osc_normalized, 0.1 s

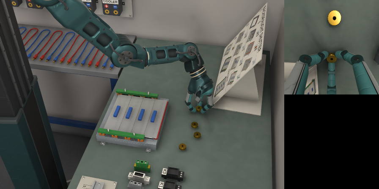R 533 160 17, 0 0 -100, -77 63 0, 22, tips 0 -19 154, 17 10 154, -17 10 154. Base. Camera 420 -914 1022, -8 75 -66, 100 7 -4

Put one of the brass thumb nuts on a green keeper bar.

[0.000, 0.000, 0.000, 0.000, 0.000, 0.000, 0.91, 0.000, 0.022, -0.010, -0.025, -0.015, -0.016, 0.029, -0.016, -0.015, 0.000, 0.000, 0.000]
